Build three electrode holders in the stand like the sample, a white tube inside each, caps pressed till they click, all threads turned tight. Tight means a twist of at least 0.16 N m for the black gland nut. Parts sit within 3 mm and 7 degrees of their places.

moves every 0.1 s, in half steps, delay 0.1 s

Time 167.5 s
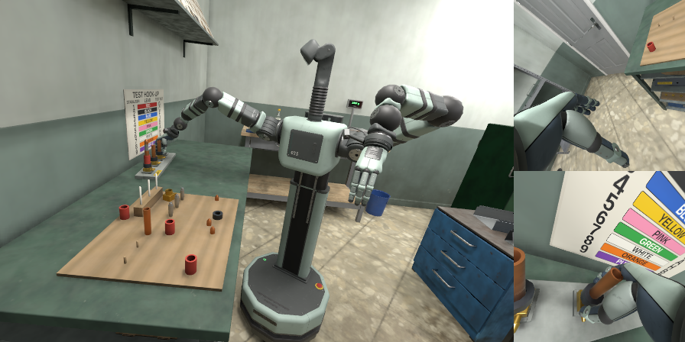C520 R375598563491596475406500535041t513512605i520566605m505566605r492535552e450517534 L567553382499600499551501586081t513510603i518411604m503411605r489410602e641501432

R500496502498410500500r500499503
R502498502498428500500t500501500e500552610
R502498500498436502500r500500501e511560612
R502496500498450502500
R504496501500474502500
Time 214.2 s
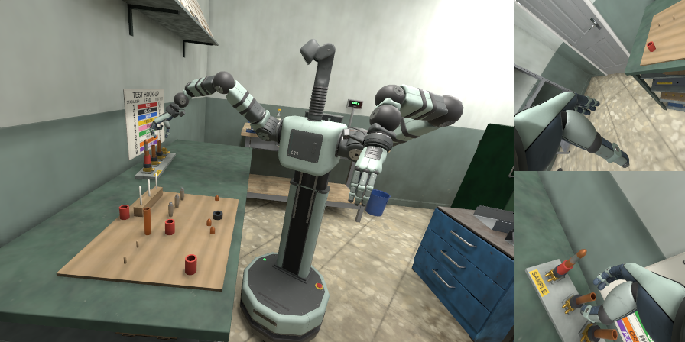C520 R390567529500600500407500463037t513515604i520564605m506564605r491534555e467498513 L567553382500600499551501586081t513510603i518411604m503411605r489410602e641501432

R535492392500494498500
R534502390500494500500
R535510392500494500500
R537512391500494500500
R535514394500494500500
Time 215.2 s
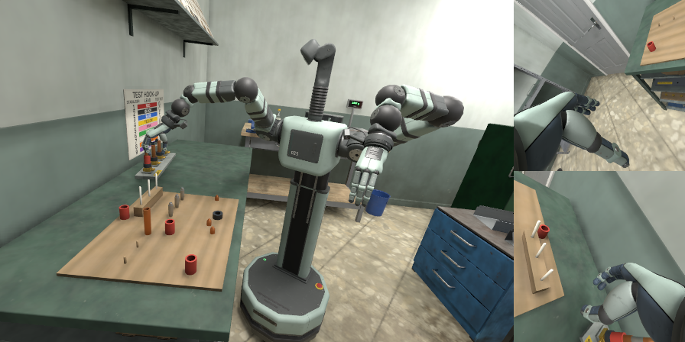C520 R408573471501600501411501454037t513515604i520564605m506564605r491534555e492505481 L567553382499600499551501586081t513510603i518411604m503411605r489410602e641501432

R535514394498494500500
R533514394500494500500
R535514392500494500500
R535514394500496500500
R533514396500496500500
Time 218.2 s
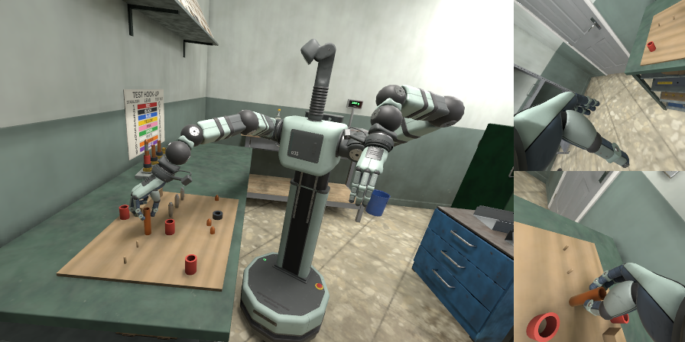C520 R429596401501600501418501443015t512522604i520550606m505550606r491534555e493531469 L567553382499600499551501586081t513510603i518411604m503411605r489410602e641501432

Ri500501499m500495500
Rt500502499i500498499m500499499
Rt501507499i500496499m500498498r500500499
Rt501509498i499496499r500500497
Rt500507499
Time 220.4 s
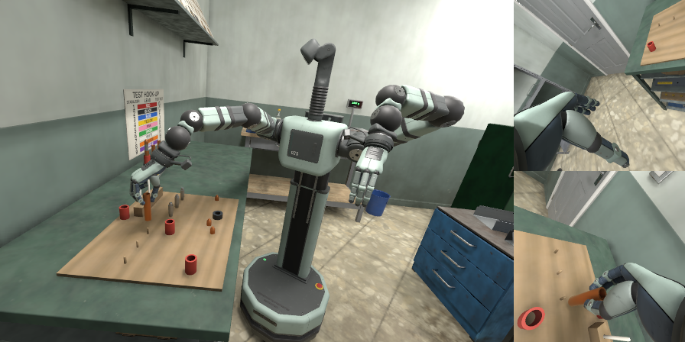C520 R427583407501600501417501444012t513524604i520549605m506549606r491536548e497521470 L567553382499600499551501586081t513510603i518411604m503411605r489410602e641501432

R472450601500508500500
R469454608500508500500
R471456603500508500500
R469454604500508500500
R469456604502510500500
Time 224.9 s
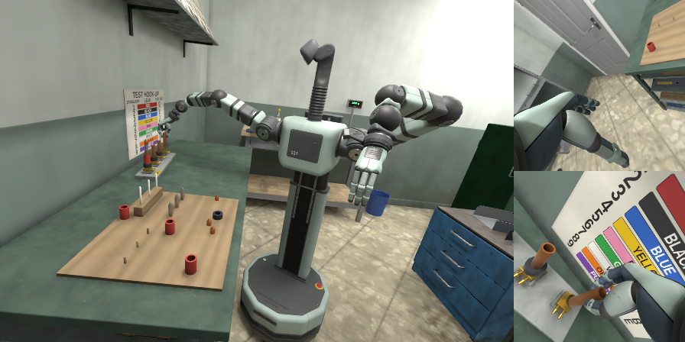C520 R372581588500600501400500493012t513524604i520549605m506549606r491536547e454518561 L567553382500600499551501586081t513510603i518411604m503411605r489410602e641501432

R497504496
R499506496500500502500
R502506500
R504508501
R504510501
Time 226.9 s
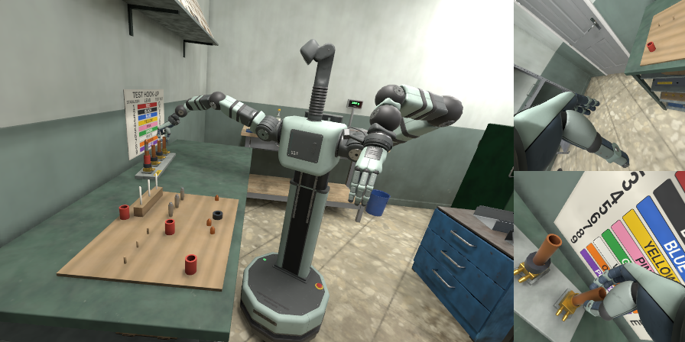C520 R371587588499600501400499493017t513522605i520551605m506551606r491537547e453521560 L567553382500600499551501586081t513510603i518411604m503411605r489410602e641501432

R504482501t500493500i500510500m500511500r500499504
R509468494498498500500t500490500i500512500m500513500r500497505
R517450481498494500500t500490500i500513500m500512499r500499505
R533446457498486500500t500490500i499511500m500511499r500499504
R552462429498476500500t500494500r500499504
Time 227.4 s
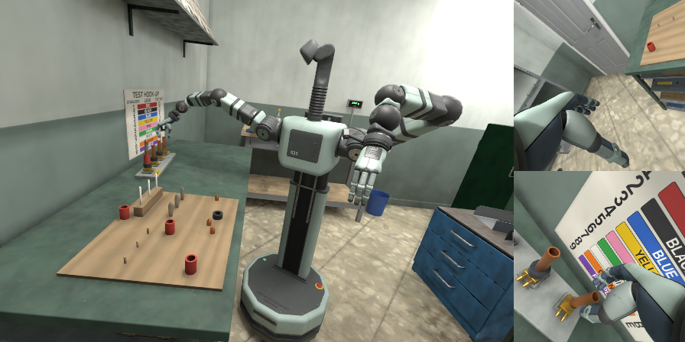C520 R376577582499600499401499485048t512508605i520568605m506569605r491535553e454513556 L567553382500600499551501586081t513510603i518411604m503411605r489410602e641501432

R563480411498470498500t500498500
R566490406498468498500e508462425
R566500408498468498500
R566508408496468499500
R564514409495468497500e517476450
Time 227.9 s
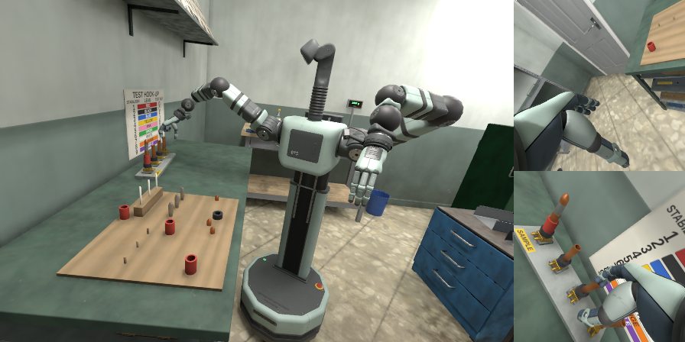C520 R393577557500600497409499458051t512507605i520570605m506571605r491534555e458503537 L567553382500600499551501586081t513510603i518411604m503411605r489410602e641501432

R565514411497468496500e522474457
R566514408498466498500e522476457
R566514408498468498500e526472463
R564516409497468496500e526476463
R564514409497468496500
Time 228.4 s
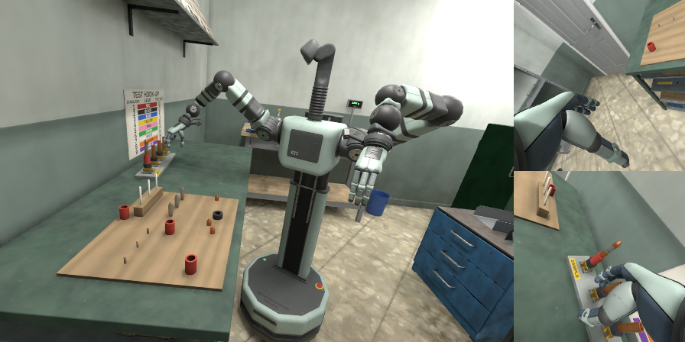C520 R408581534503600496424499435051t512507605i520570605m506571605r491534555e464496526 L567553382500600499551501586081t513510603i518411604m503411605r489410602e641501432

R566516406497468496500e525486461
R564516409497468496500e527482469
R564514409497468496500
R564514409498468498500
R564516407498468498500
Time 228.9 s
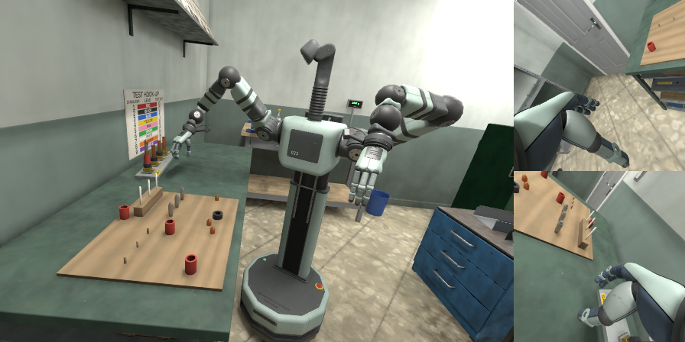C520 R426586507507600496449500414051t512507605i520570605m506571605r491534555e471493515 L567553382499600499551501586081t513510603i518411604m503411605r489410602e641501432

R564516407499468496500
R564514409499470496500
R564514409497468496500
R564514409497468496500
R564516407499468496500e532516441
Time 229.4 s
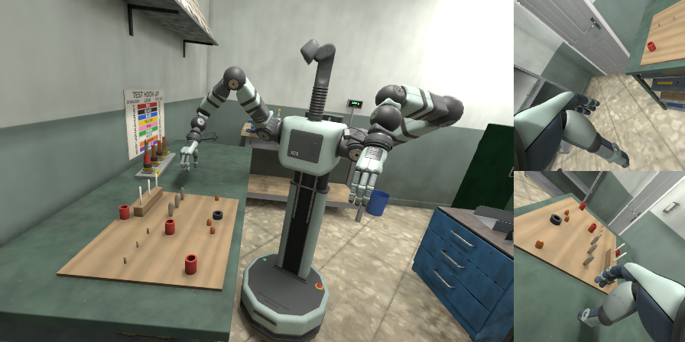C520 R441590485511599497472500404051t512507605i520570605m506571605r491534555e478494502 L567553382499600499551501586081t513510603i518411604m503411605r489410602e641501432

R564516407500468498500e536520440
R566516406500468498500
R564516409499470496500
R564516407499468496500
R562516409499468496500
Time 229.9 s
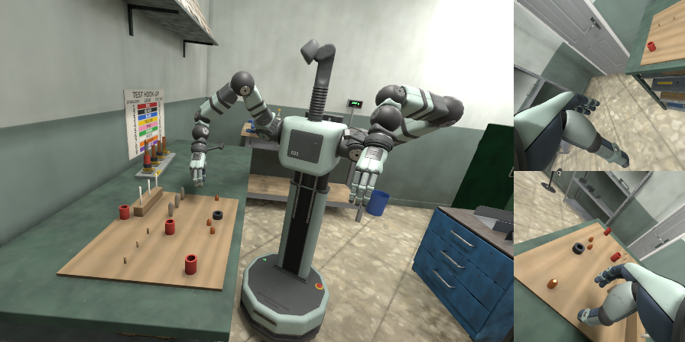C520 R458595460514599501501501400051t512507605i520570605m506571605r491534555e487499488 L567553382499600499551501586081t513510603i518411604m503411605r489410602e641501432

R564514407499468496500
R564516409500468498500
R562516409500470498500e527536460
R555520423500474498500
R539528446500482498500
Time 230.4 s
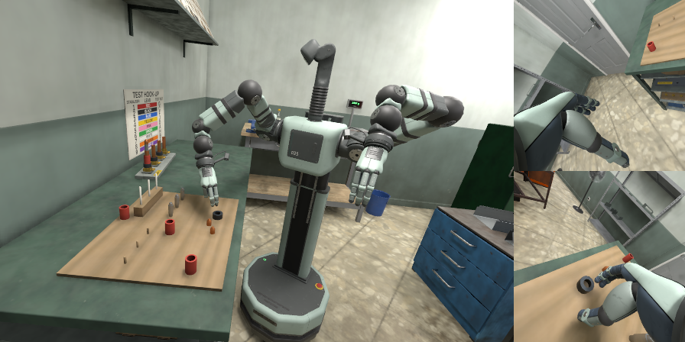C520 R475600436516599506529501404051t512507605i520570605m506571605r491534555e495507478 L567553382499600499551501586081t513510603i518411604m503411605r489410602e641501432

R519526472500490498500
R507514493
R500502502
hold
hold
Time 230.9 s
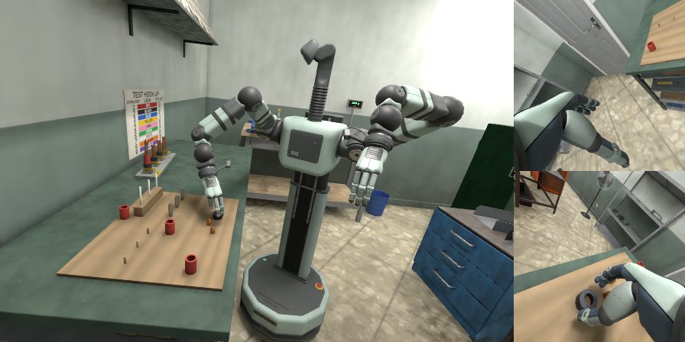C520 R477603432516598507533501406051t512507605i520570605m506571605r491534555e494510476 L567553382499600499551501586081t513510603i518411604m503411605r489410602e641501432

hold
hold
R496500503
hold
hold
hold
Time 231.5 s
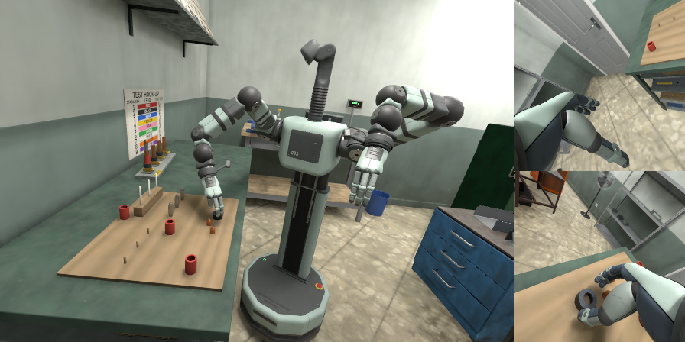C520 R477603432516598506533501406051t512507605i520570605m506571605r491534555e494510476 L567553382499600499551501586081t513510603i518411604m503411605r489410602e641501432

R499504504t500503500i500497500m499497500
R499510506t500504500i500495500m499495500
R499516506498498498500t500505500
R499518504t500504500i500495500m500495500
R498516502t500504500i500495500m500495500
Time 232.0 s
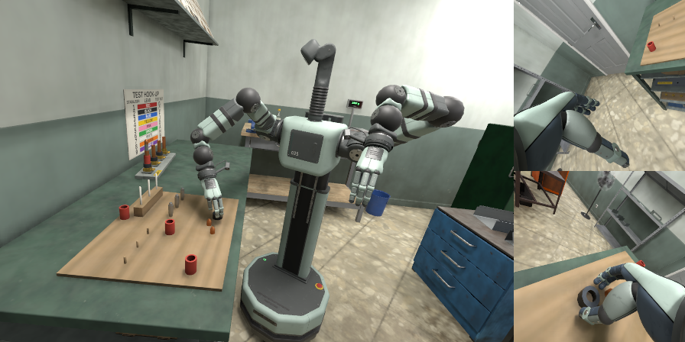C520 R477606433517598506534500406041t513512605i519565605m505566605r491534555e492512476 L567553382499600499551501586081t513510603i518411604m503411605r489410602e641501432

R500510502t500504500i500495500m500495500
Rt500504500i500495500m500495500
R501500504t500505500i501500500m500495500
Rt500505500i500501500m500495500
R500500502t500503500i500498500m500499500
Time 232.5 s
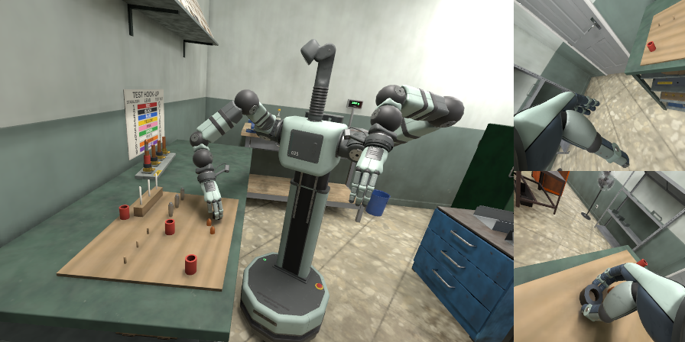C520 R477608433517598506534500406031t513516605i520560605m505560605r491534555e492513476 L567553382499600499551501586081t513510603i518411604m503411605r489410602e641501432

Rt501507498i499495499m500497499r500500499
R500500502t501508498i500494499r500500497
Rt501510498m500496499
Rt500510498
R500498502t500512498i499494499m500495498r500500498
R500492502r500500498
R500484502t501512498r500500498
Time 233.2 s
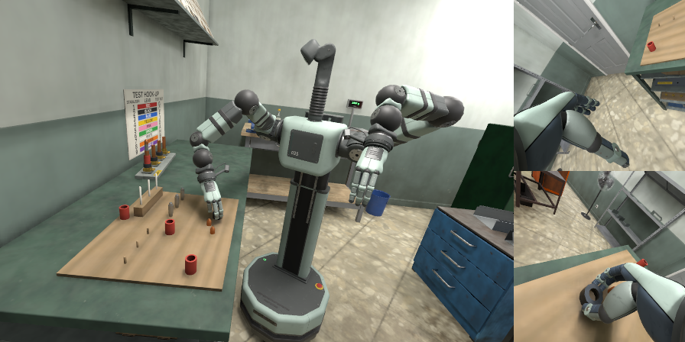C520 R477608432517598506534500406030t512517604i520559605m505559605r491534551e492513476 L567553382499600499551501586081t513510603i518411604m503411605r489410602e641501432

R501472504m500494499r500501498
R501466504r500501498
R501466504t501513497i499493498m500494498r500501498
R500470502t501514497i499492498m500493497r500501498
R500482502
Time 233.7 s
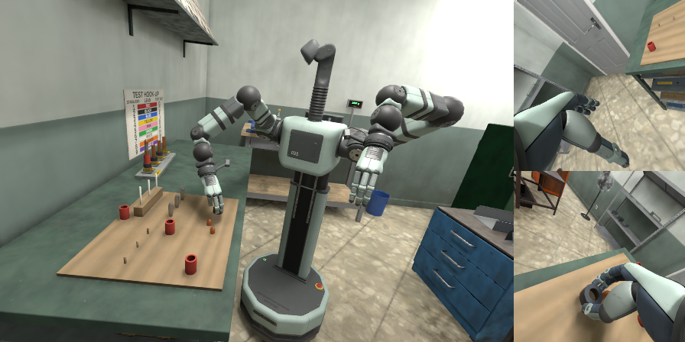C520 R477601433517598506534500406029t512518604i520559605m505559605r491535548e494508478 L567553382499600499551501586081t513510603i518411604m503411605r489410602e641501432

Rt501515497r500501499
hold
hold
B497499501
B490495503
B478488505
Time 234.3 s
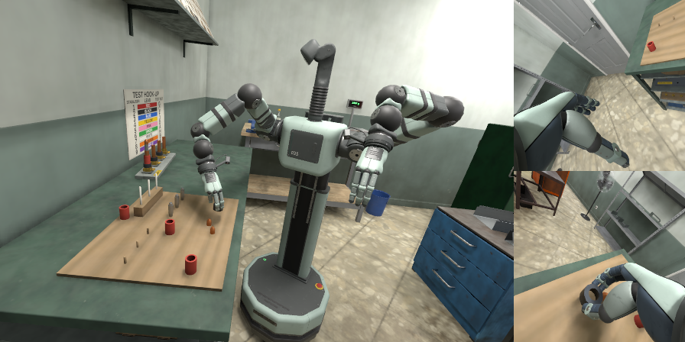C520 R477600433517598506534500406029t512518605i520559605m505559605r491536547e494508479 L568554382499600500550501586081t513510603i518411604m503411605r489410602e641501434

B467482508
B457477511
B449473513
B444471513
B443470514
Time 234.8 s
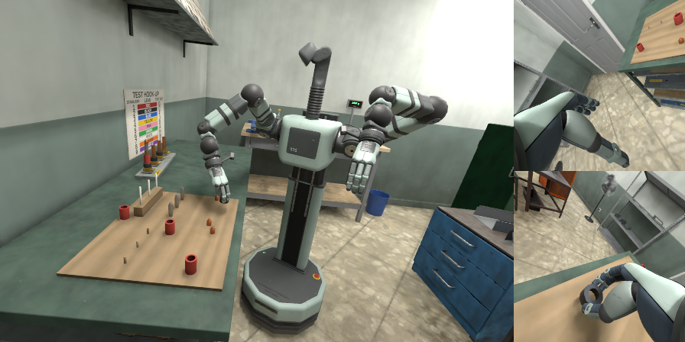C520 R482599457516598506538499408029t512518605i520559605m505559605r491536547e497507502 L574553410499600499547501588081t513510603i518411604m503411605r489410602e646501463

B442469515
B446471514
B450474512
B458478511
R500500498 B466482509
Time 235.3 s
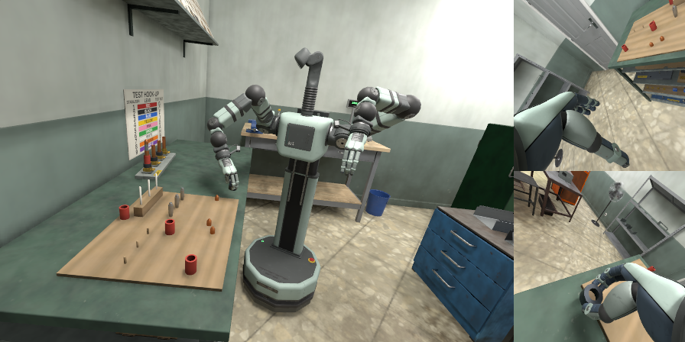C520 R486599482516598507542499409029t512518605i520559605m505559605r491536547e499508529 L580553439499600499543501590081t513510603i518411604m503411605r489410602e649501497

B476487506
B489494503
hold
hold
hold
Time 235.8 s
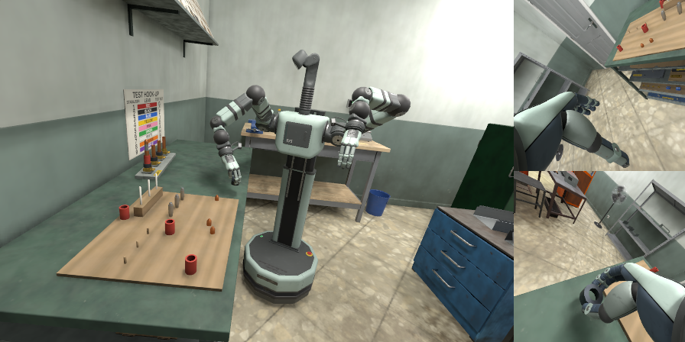C520 R487600489516598508544500410029t512518605i520559605m505559605r491536547e499508536 L582554447500600499541501591081t513510603i518411604m503411605r489410602e650501505

hold
hold
hold
hold
hold
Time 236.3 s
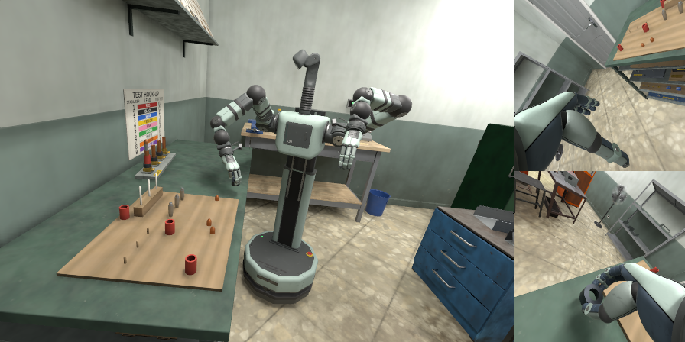C520 R487599489516598507544500410029t512518605i520559605m505559605r491536547e499508536 L582553448499600499542501591081t513510603i518411604m503411605r489410602e650501505

hold
Rt502515497
R497492508
R482480520500506500500
R461470535500512500500
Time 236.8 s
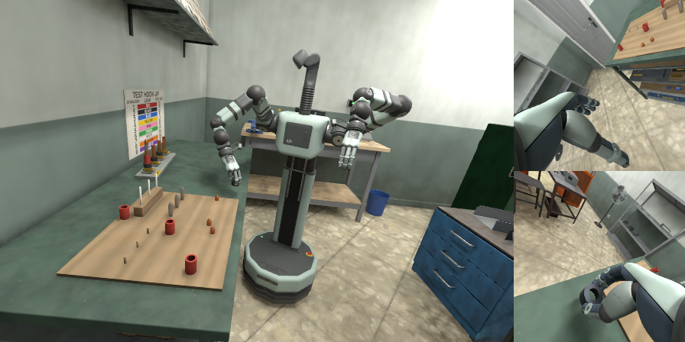C520 R486599490516598507543500410029t513518605i520559605m505559605r491536547e499506537 L582553448499600499542501591081t513510603i518411604m503411605r489410602e650501505

R438472555500518500500
R422476571500522500500
R414480577500524500500
R412480577500524500500e444478547
R416482575500524500500e442478555
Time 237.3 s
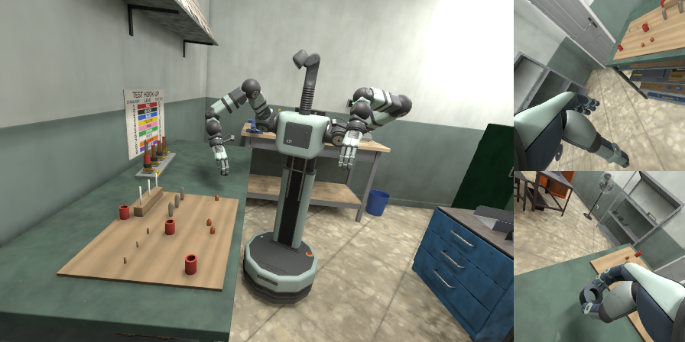C520 R468592505517598504526500403029t513518605i520559605m505559605r491536547e488500546 L582553448499600499542501591081t513510603i518411604m503411605r489410602e650501505

R414480577500524500500e446484555
R416480577500524500500
R416480575500524500500
R416480575502524500500
R414480575502526500500
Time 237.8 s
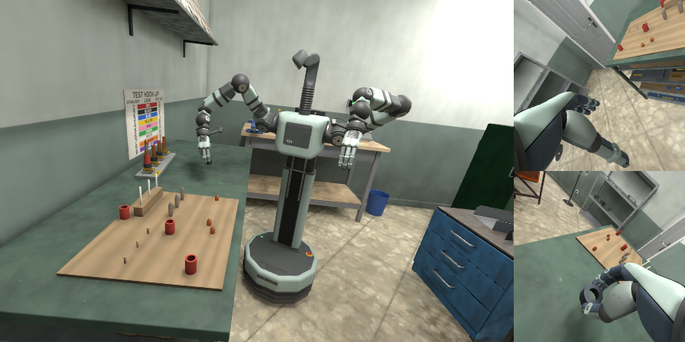C520 R443587527518598500502500400029t513518605i520559605m505559605r491536547e475496561 L582553448499600499542501591081t513510603i518411604m503411605r489410602e650501505

R418480573500524500500
R416480575500524500500
R416480575500524500500
R416480575500524502500
R420480575500524502500
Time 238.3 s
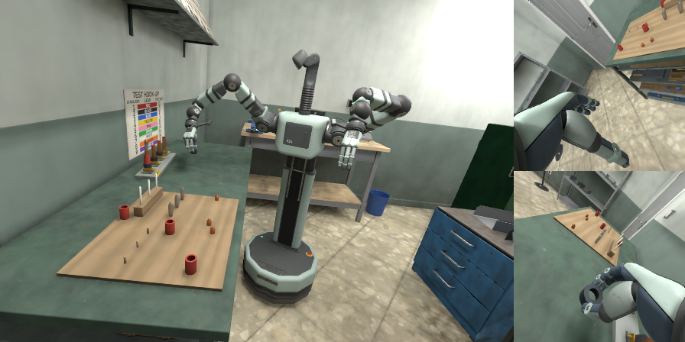C520 R420582546517598496479500402029t513518605i520559605m505559605r491536547e465498577 L582553448500600499542501591081t513510603i518411604m503411605r489410602e650501505

R420480575500526500500
R418480573500526500500
R418480573500524500500
R420480573500524500500e467536559
R420480573500524502500e469542559
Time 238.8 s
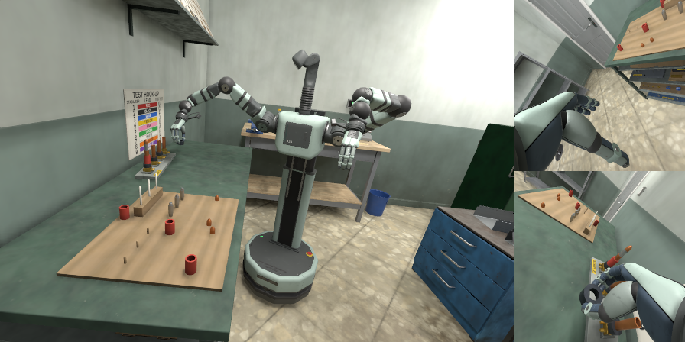C520 R398577565517598492458500409029t513518605i520559605m505559605r491536547e456504594 L582553448500600499542501591081t513510603i518411604m503411605r489410602e650501505

R418480575502524502500e470552569
R418480575500524500500
R418480573500524500500
R423484569500524502500
R442498553500520502500
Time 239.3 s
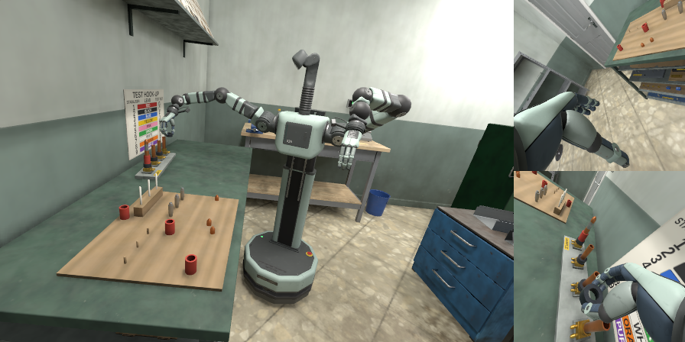C520 R376573584515598489440501420029t513518605i520559605m505559605r491536547e449523613 L582553448500600499542501591081t513510603i518411604m503411605r489410602e650501505

R463510535500512502500
R485508515
hold
hold
Rt500515497
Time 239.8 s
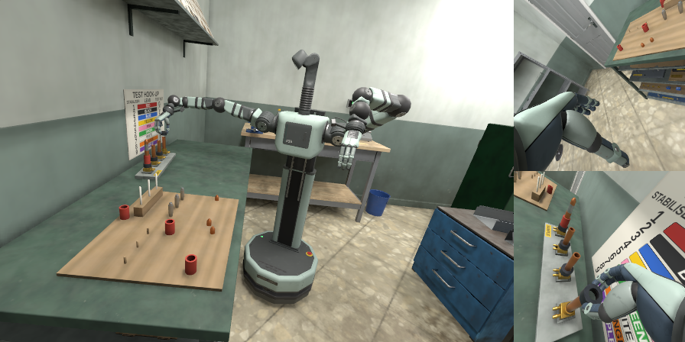C520 R371575588514598489435501424029t513518605i520559605m505559605r491536547e448530615 L582553448500600499541501591081t513510603i518411604m503411605r489410602e650501505

hold
hold
R506496500
R508494499
hold
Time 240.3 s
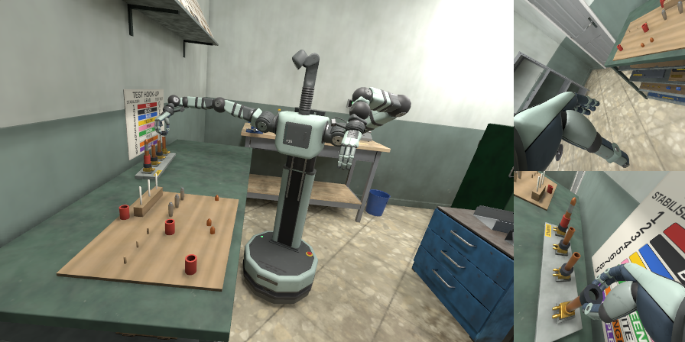C520 R371575588514598489436500424029t512518605i520559605m505559605r491536547e448529615 L582553448500600499542501591081t513510603i518411604m503411605r489410602e650501505

hold
hold
R504508500498500498500
R502516498496500496500
R502516500496500496500
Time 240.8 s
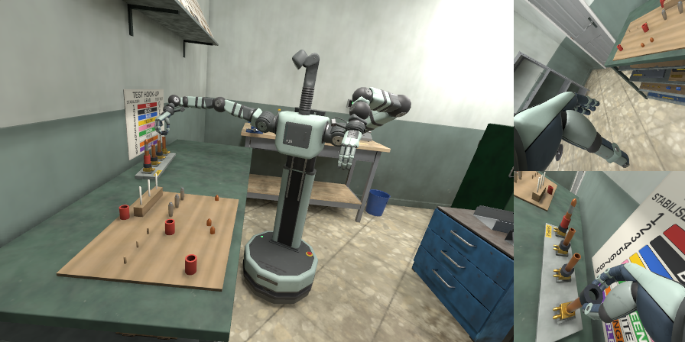C520 R371576588515598488436500424029t512518605i520559605m505559605r491536547e447531615 L582553448500600499541501591081t513510603i518411604m503411605r489410602e650501505

R504512502
R504512502
R504512502
R504518502
R504524502
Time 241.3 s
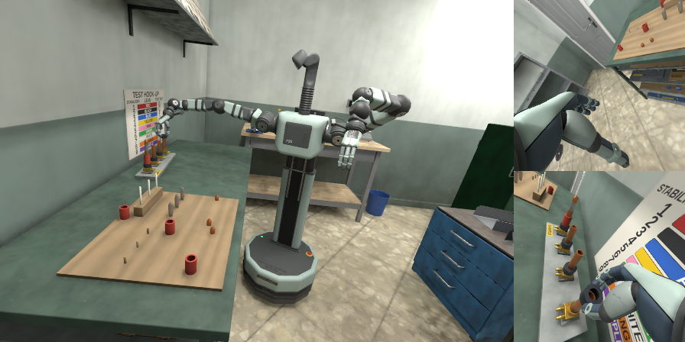C520 R371581588516598487436500423029t512518605i520559605m505559605r491536547e447533616 L582553448500600499542501591081t513510603i518411604m503411605r489410602e650501505

R504532502
R504534500
R504522500
hold
Rt502515497
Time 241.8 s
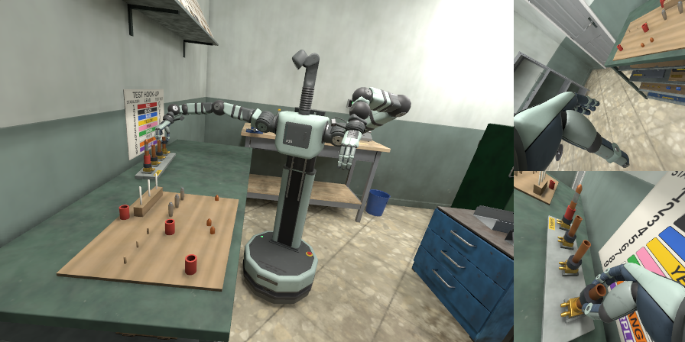C520 R371588588516598487436500424029t512518605i520559605m505559605r491536547e447534615 L582553448500600499542501591081t513510603i518411604m503411605r489410602e650501505

hold
hold
hold
R504510502496500498500
R504522504494500498500
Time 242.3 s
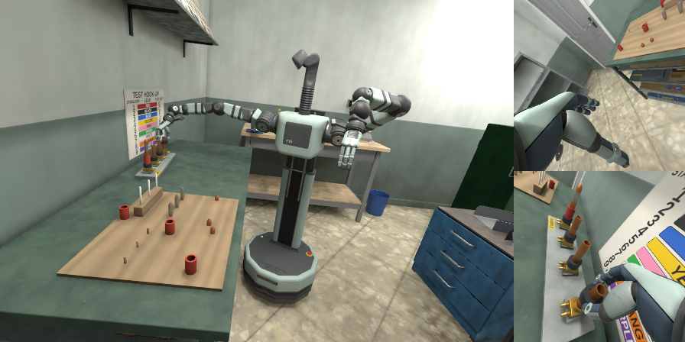C520 R371588588516598486436500424029t513518605i520559605m505559605r491536547e447535616 L582553448500600499541501591081t513510603i518411604m503411605r489410602e650501505

R504528504
R504526502498500500500
R504520502
R504514502
R504510500
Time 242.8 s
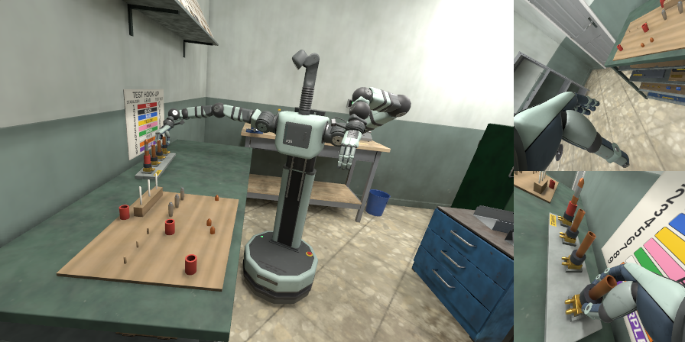C520 R371595588517597484435498424029t513518605i520559605m505559605r491536547e447539617 L582553448500600499542501591081t513510603i518411604m503411605r489410602e650501505

R504508500
R504508502
R504508502
R504504500
hold
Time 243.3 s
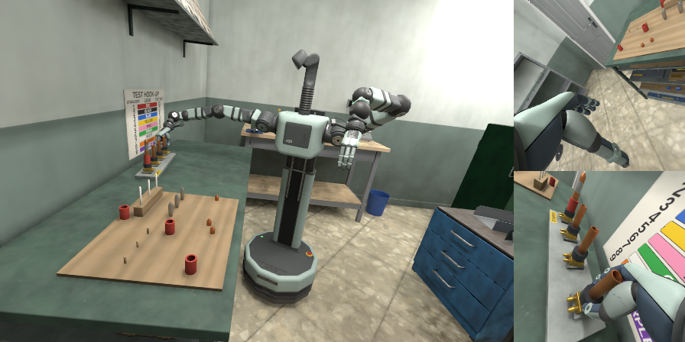C520 R371598588517597483436498424029t512518605i520559605m505559605r491536547e447539617 L582553448500600499542501591081t513510603i518411604m503411605r489410602e650501505

hold
hold
R504502500502520498500
R506504500502540496500
R508502501500556496500e503414442
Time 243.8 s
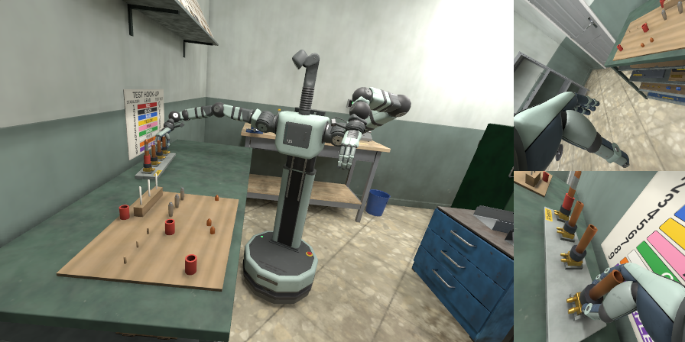C520 R371598588515597481423500437029t511517605i520558605m505559604r491536547e447533614 L582553448500600499541501591081t513510603i518411604m503411605r489410602e650501505

R506502501500568498500e507408413
R506502503500576498500t505515497
R506502503500588498500
R506502501500602498500
R508502501500610500500e533454395
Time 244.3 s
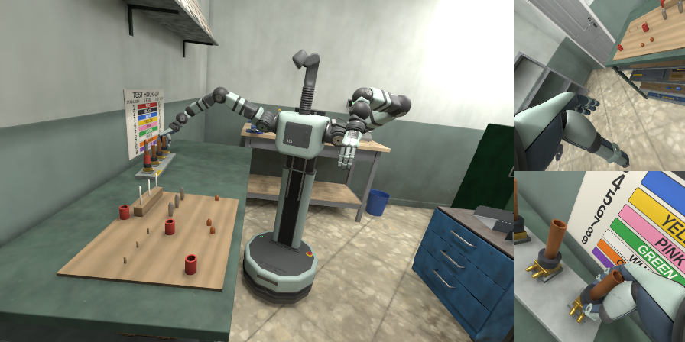C520 R372598588501597475400501500029t512517605i520558605m505559604r491536547e452512592 L582553448500600499541501591081t513510603i518411604m503411605r489410602e650501505

R508502499500612500500e530478399
R508502497500614498500e523502410
R506502498500614498500
R504502498500612500500
R504502498500614500500
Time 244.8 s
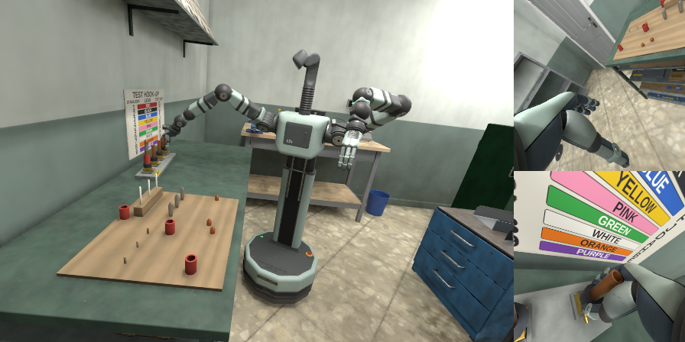C520 R372598588480597487446501584029t512517605i520559605m505559604r491536547e456513571 L582553448500600499541501591081t513510603i518411604m503411605r489410602e650501505

R502502496498606500500
R502502496498596500500
R500502498498580498500e476598496
R502502500498546498500
hold
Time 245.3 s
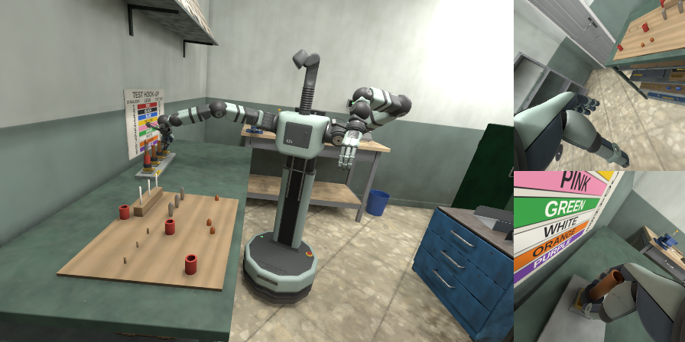C520 R372598588477597503519501598029t513517605i520559605m505559604r491536547e451533567 L582553448500600499542501591081t513510603i518411604m503411605r489410602e650501505

R502500502500502500500
hold
hold
R502500502500498500500t502510498i498495499m500496500
R502498502500492500500t500502500i500499500m500499500
